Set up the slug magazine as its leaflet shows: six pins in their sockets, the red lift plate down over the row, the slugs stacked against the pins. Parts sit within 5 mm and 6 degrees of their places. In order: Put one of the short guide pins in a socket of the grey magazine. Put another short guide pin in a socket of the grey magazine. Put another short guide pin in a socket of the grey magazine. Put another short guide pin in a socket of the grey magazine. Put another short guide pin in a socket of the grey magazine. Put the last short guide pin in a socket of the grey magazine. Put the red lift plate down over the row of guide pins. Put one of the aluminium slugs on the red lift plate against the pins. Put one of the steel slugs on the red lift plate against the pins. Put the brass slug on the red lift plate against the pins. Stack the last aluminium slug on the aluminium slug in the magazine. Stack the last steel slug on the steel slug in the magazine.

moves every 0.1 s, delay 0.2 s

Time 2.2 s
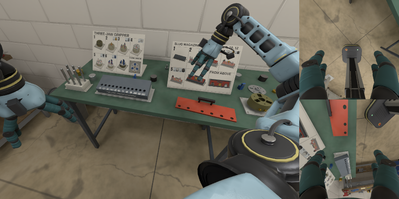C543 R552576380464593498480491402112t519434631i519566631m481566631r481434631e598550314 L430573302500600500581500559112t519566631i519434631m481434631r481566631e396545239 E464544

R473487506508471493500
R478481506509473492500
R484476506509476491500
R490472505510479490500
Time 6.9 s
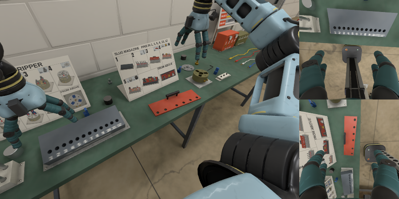C543 R544554386496600507550508414112t519434631i519566631m481566631r481434631e584531322 L431573301500600500581500559112t519566631i519434631m481434631r481566631e397545238 E464544

hold
hold
hold
R498499499
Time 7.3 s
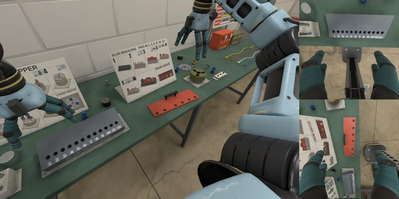C543 R544553386496600508550509414112t519434631i519566631m481566631r481434631e583531323 L431573301500600500581500559112t519566631i519434631m481434631r481566631e396545238 E464544

hold
hold
hold
hold
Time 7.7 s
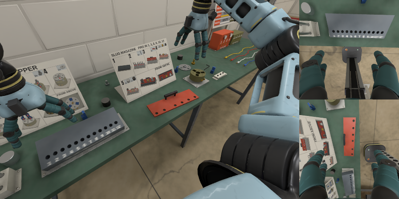C543 R544553386496600507550509414112t519434631i519566631m481566631r481434631e583531323 L431573302500600500581500559112t519566631i519434631m481434631r481566631e396545239 E464544

E505501
E526505
E558510
E589516
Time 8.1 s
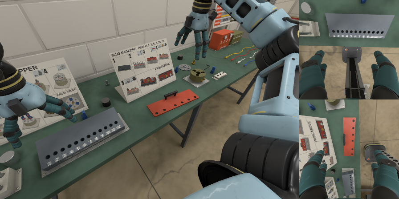C543 R544553386496600508549509414112t519434631i519566631m481566631r481434631e583531323 L431573302500600500581500558112t519566631i519434631m481434631r481566631e396545239 E464544

E608519
E607519
E587515
E554509
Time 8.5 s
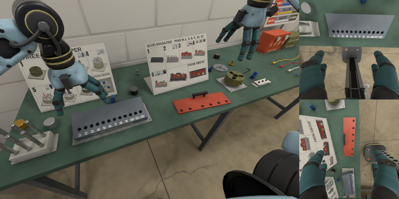C547 R590552366498600508521509403112t519434631i519566631m481566631r481434631e607530294 L456572321500600500595500531112t519566631i519434631m481434631r481566631e404544272 E482547

hold
hold
hold
hold
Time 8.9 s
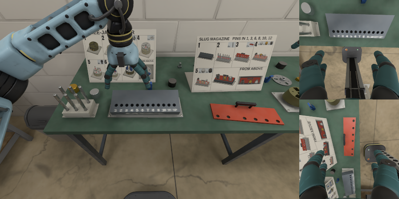C550 R626551335501600509491509401112t519434631i519566631m481566631r481434631e621529261 L484571331500600500600500501112t519566631i519434631m481434631r481566631e420543300 E499550

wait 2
Rt500507500i500493500m500493500r500507500 L487502500t500493500i500507500m500507500r500493500e488496495
Rt500512500i500488500m500488500r500512500 L473505502t500488500i500512500m500512500r500488500e476489489
Rt500511500i500489500m500489500r500511500 L456508504t500488500i500512500m500512500r500488500e463484481
Rt500511500i500489500m500489500r500511500 L445509505t500489500i500511500m500511500r500489500e459487477
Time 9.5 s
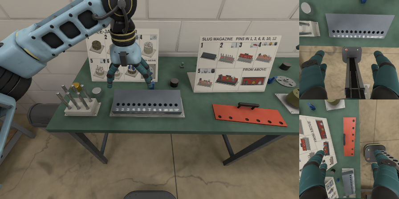C550 R627551334501600508490509401112t519436631i519564631m481564631r481436631e621529260 L485571331500600500600500500112t519564631i519435631m481435631r481565631e420542300 E500550

Rt500511500i500489500m500489500r500511500 L439510506t500489500i500511500m500511500r500489500e457496474
Rt500511500i500489500m500489500r500511500 L437510506t500489500i500511500m500511500r500489500
Rt500511500i500490500m500490500r500510500 L436511506t500489500i500511500m500511500r500489500
Rt500511500i500490500m500490500r500510500 L437511506t500489500i500511500m500511500r500489500
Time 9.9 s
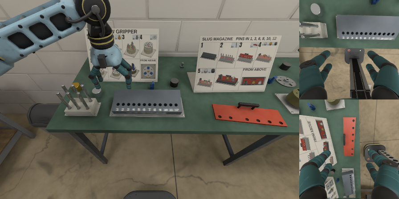C550 R627551334501600508490509401083t519451631i519550632m481550632r481450632e621529260 L468574333500600500600500500083t519549631i519450631m481450631r481550631e406538293 E500550

Rt500511500i500489500m500489500r500511500 L436512506t500489500i500511500m500511500r500489500
Rt500512500i500489500m500489500r500511500 L436512506t500488500i500511500m500511500r500489500
Rt500512499i500489499m500489499r500511499 L437513506t500488500i500512500m500512500r500488500
Ri500488499m500488499r500512499 L441514506t500489500i500512500m500512500r500488500
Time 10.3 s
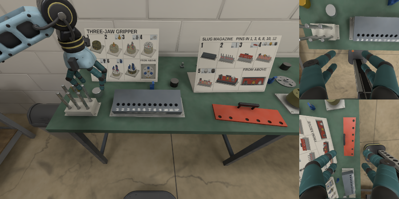C550 R627551334501600508490509401058t519465632i519538632m481538632r481462632e621529260 L447578336500600500600500500056t519535631i519462631m481462632r481538631e394542284 E500550

Rt500506500i500489500m500489500r500511500 L455517504t500494500i500511500m500511500r500489500
Rt500504500i500495500m500495500r500505500 L471520502t500496499i500506499m500506499r500494499
Rt500500501 L486517500t500496499i500505499m500505499r500495499
Rt500507498i500489497m500489497r500511497 L495511500t500490497i500513496m500513496r500487496
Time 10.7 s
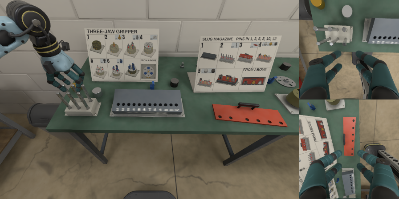C550 R627551334501600509490509401033t519477631i519525631m481525631r481475631e622529260 L427583338501600500600499500030t519522631i519476632m481476632r481524632e387545275 E500550

Rt500501500i500499500m500499500r500501500 L499505499t500497500i500505499m500505499r500495499
Rt500507498i500490497m500490497r500510497 L500502499t500503501i500499501m500499501r500501501
Rt500497501i500503501m500503501r500497501
hold
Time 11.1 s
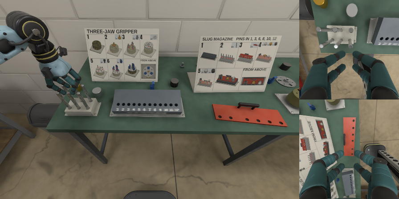C550 R627551334501600508490509401021t519481630i519518630m481518630r481482630e622529260 L424588339500600500600500500013t519515630i519485629m481485629r481515629e385547274 E500550

Rt500496501 Lt500501500
Li500499500
hold
hold
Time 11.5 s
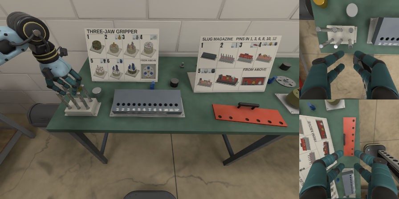C550 R627551334501600508490509401025t519479631i519520631m481520631r481480631e622529260 L424588339500600500600500500023t519520631i519481631m481481631r481519631e385547274 E500550

L500499498
L499499497
hold
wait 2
L501509500500501500500
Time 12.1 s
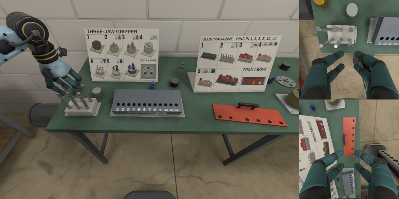C550 R627551334501600508490509401026t519479631i519521631m481521631r481479631e622529260 L424588338500600500600500500023t519520631i519480631m481481631r481519631e385547273 E500550

L502519501500502500500
L503527501
R500499499 L502528501
L500526500
L500523499
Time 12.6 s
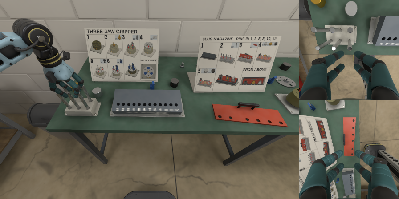C550 R627551334501600508490509401026t519479631i519521631m481521631r481479631e621529260 L424593339500600499600500499023t519520631i519480631m481481631r481519631e385549274 E500550

L499517499
L500512499
L500506499501500499500e499499499
hold
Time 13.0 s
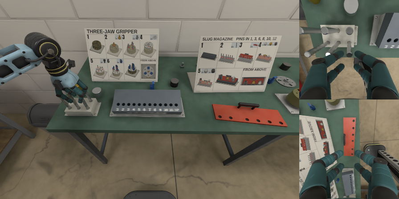C550 R627551334501600508490509401026t519479631i519521631m481521631r481479631e621529260 L425601339500600499600500499023t519520631i519480631m481481631r481519631e385551274 E500550

hold
hold
hold
Lt500495500i500505500m500506500r500495500
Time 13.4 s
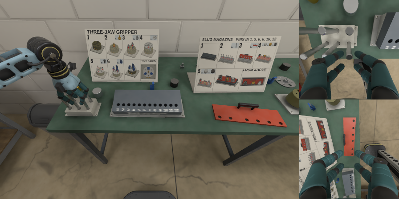C550 R627552334501600509490509401026t519479631i519521631m481521631r481479631e622529260 L425604339500600500600500499023t519520631i519480631m481481631r481519631e385551273 E500550

L500499500
Lt500495500i500505500m500506500r500494500
Lt500495500i500505500m500506500r500494500
Lt500495500i500505500m500506500r500495500
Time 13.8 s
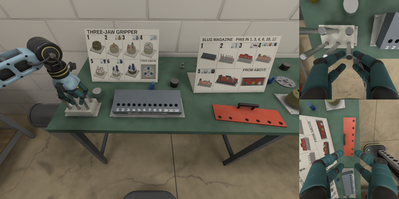C550 R627552334501600508490509401026t519479631i519521631m481521631r481479631e622529260 L425603339500600500600500499014t519515631i519485631m481486631r481515631e385551273 E500550

Lt500497500i500501500m500506500r500494500
L499500499t500501500m500506500r500494500
Lm500505500r500494500
Lt500495498i500507497m500505497r500495497
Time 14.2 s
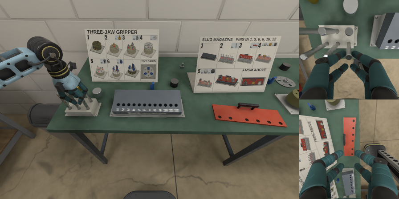C550 R627552334501600509490509401026t519479631i519521631m481521631r481479631e622529260 L425603339500600500600500499011t519513632i519485632m481491631r481510631e385551273 E500550

Lt500486494i500518492m500515491r500485491
Lt500480491i500528486m500525484r500476484
Lt500480490i500530483m500527482r500474483
Li500530483m500526483
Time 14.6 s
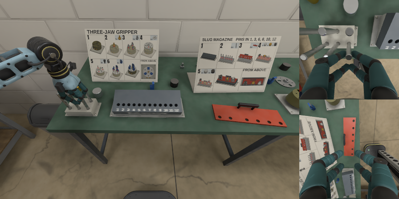C550 R627552334501600508490509401026t519479631i519521631m481521631r481479631e622529260 L425604339500600500600500499008t519511630i519487631m481495630r481506630e385551273 E500550

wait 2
L500488499
L500476499
L500463499
L503457498
L520460497502500500500
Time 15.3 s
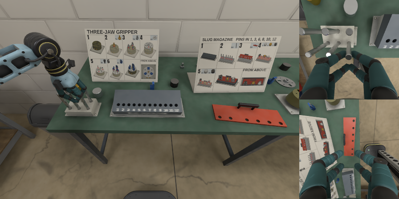C550 R627552334501600508490509401026t519479631i519521631m481521631r481479631e622529260 L425599339501600500600499499007t519511630i519487631m481495630r481505630e385551273 E500550

L539469496503500500500
L556481494505500501500e517490521
L565490493505500500500e521490524
L570495493506500500500e525493527
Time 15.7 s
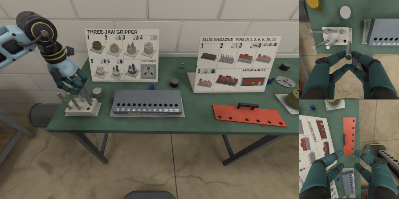C550 R627552334501600509490509401026t519479631i519521631m481521631r481479631e622529260 L433587339500600503600500499007t519511630i519487631m481495630r481505630e387547276 E500550

L570497492506500499500e529495529
L570497492506499499500e534494530
L570497492506500499500
L570497493506500499500
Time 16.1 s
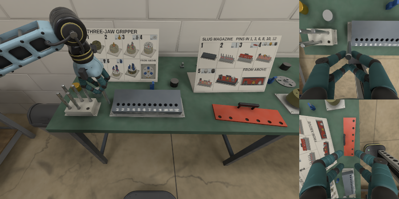C550 R627551334501600508490509401026t519479631i519521631m481521631r481479631e621529260 L456585337499600509600501499007t519511630i519487631m481495630r481505630e395544285 E500550

L571498493507500499500
L571498493507500499500
L570498492507500499500
L570497492507500499500
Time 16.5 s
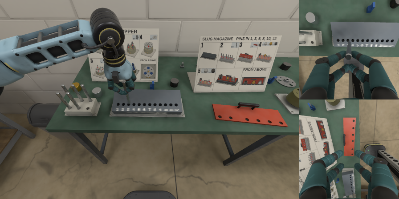C550 R627551334501600508490509401026t519479631i519521631m481521631r481479631e621529260 L481584335499599516600501499007t519511630i519487631m481495630r481505630e409541295 E500550

L570497492507500499500
L570497493507500499500
L569498493507500499500
L567499494507500499500
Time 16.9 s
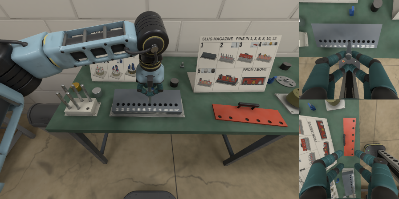C550 R627551334501600508490509401026t519479631i519521631m481521631r481479631e621529260 L505583333499597523600501499007t519511630i519487631m481495630r481505630e428539302 E500550

L563502494506500499500
L548509498505500499500
L530516501504500499500
L513517503
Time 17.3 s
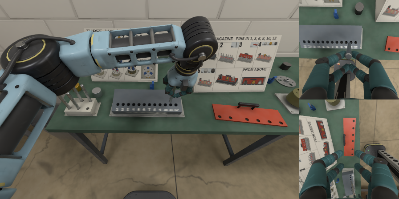C550 R627551334501600509490509401026t519479631i519521631m481521631r481479631e621529260 L527583332499596529600501500007t518511630i519487631m481495630r481505630e450537303 E500550

L503513503
hold
hold
hold
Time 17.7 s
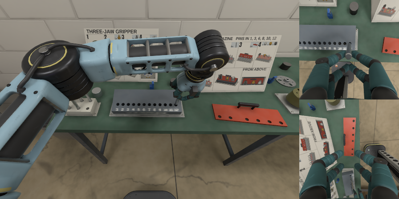C550 R627551334501600508490509401026t519479631i519521631m481521631r481479631e621529260 L533589333499595532600501500007t518511630i519487631m481495630r481505630e458539302 E500550

hold
L499499499
hold
L499500499
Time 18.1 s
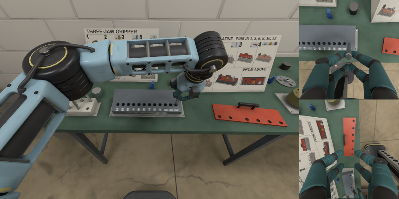C550 R627551334501600508490509401026t519479631i519521631m481521631r481479631e621529260 L533589333499595532600501500007t518511630i519487631m481495630r481505630e458539302 E500550

L500502498501500500500
L500504497
L500505497
L500506497501499500500
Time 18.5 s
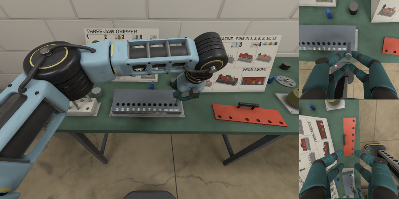C550 R627551334501600508490509401026t519479631i519521631m481521631r481479631e621529260 L533590333499595532600501500007t518511630i519487631m481495630r481505630e458540302 E500550

L500506499
L499506500
L499506500
L499506500
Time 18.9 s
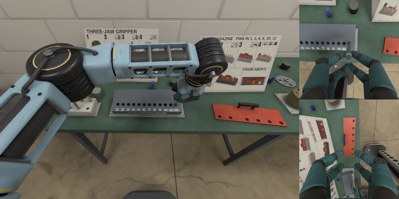C550 R627551334501600508490509401026t519479631i519521631m481521631r481479631e621529260 L534592333499594533600501500007t518511630i519487631m481495630r481505630e458540302 E500550

L499505500
L499505501
L499505501
L499506500
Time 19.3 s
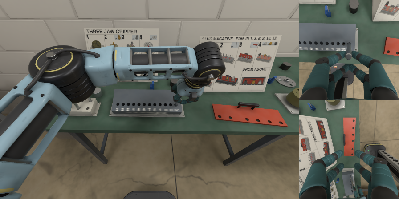C550 R627551334501600508490509401026t519479631i519521631m481521631r481479631e621529260 L534594333499594533600501501007t518511630i519487631m481495630r481505630e459542302 E500550

L499506500
L498506500
L499506501
L499506501
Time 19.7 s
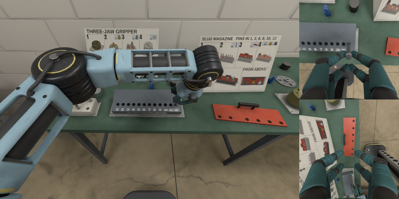C550 R627551334501600508490509401026t519479631i519521631m481521631r481479631e621529260 L534597334499594533600501501007t518511630i519487631m481495630r481505630e459543302 E500550

L499505500
L499505500
L499505500
L499506501
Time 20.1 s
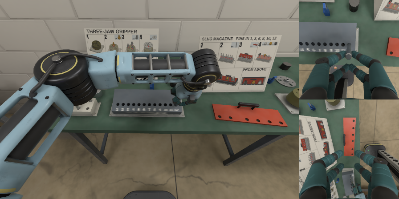C550 R627551334501600508490509401026t519479631i519521631m481521631r481479631e621529260 L534599335499594533600501501007t518511630i519487631m481495630r481505630e459544302 E500550

L498506500
L498505500
hold
L499500499
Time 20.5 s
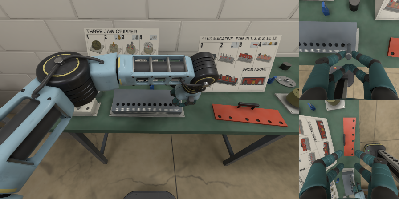C550 R627551334501600508490509401026t519479631i519521631m481521631r481479631e621529260 L534601335499594533600501501007t518511630i519487631m481495630r481505630e459545302 E500550

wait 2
Lt500486493i500523488m500520488r500480488
L499500499t500495498i500508497m500507497r500493497
Lt500501500i500499500m500499500r500501500
Lt500503500i500497500m500497500r500503500
Lt500505500i500495500m500495500r500505500
Lt500509500i500492499m500488500r500511500
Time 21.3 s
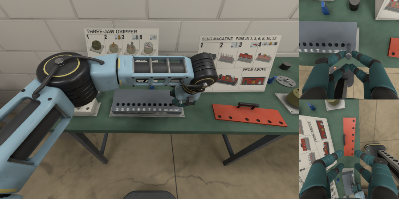C550 R627551334501600508490509401026t519479631i519521631m481521631r481479631e621529260 L534602335499594533600501501010t518512630i519486631m481494630r481507630e459545302 E500550

Lt500507501i500494500
Lt500503501i500498500m500491501r500508501
L499497498
L499486495
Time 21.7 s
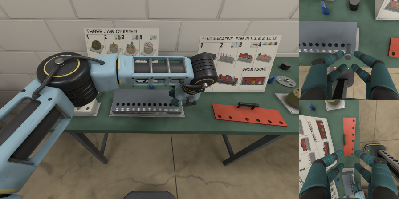C550 R627551334501600508490509401026t519479631i519521631m481521631r481479631e621529260 L534602335499594533600501501024t518520631i519479631m481485631r481515630e459545302 E500550

L496473492r500502500
L485464492499500500500m500499500
L470463494498500500500r500501500
R498499498 L453474500496500500500
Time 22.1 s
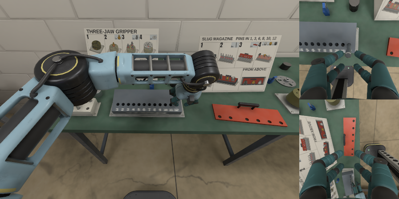C550 R627551334501600508490509401026t519479631i519521631m481521631r481479631e621529260 L534598334499594533600501501024t518520631i519479631m481481631r481519631e458544302 E500550

L441486506494500500500
L434495510493500500500
L432498512493500500500
L432499511494500501500
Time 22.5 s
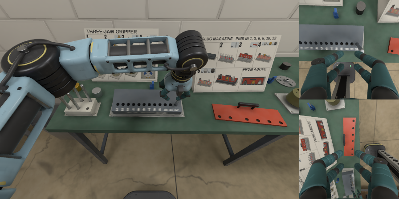C550 R627551334501600508490509401026t519479631i519521631m481521631r481479631e621529260 L521589334500595530600500500024t518520631i519480631m481480631r481520631e445539304 E500550

L432499511494500501500
L432499510494500501500
L431499511493500500500
L431499511493500500500
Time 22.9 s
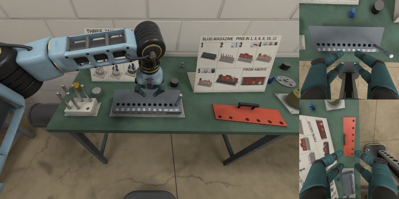C550 R627551334501600508490508401026t519479631i519521631m481521631r481479631e621529260 L499588338500597524600500500024t518520631i519480631m481480631r481520631e425541302 E500550

L431500512493500501500
L432500511494500501500
L432499511494500501500
L432499511494500500500
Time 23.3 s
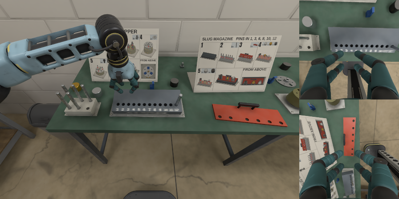C550 R627551334501600508490509401026t519479631i519521631m481521631r481479631e621529260 L476588342501599516600499500024t518520631i519480631m481480631r481520631e409543295 E500550

L432499511494500500500
L432499511494500501500e480500483
L433500511494500501500e483499484
L434502510495500501500
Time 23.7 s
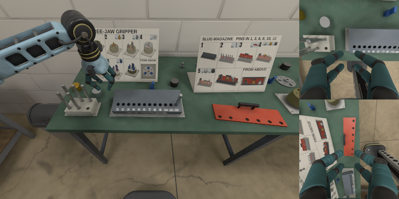C550 R627551334501600508490509401026t519479631i519521631m481521631r481479631e621529260 L453588346501600509600499500024t518520631i519480631m481480631r481520631e398545288 E500550

L439507510495500500500
L457519506
L476531503498500501500
L490535501
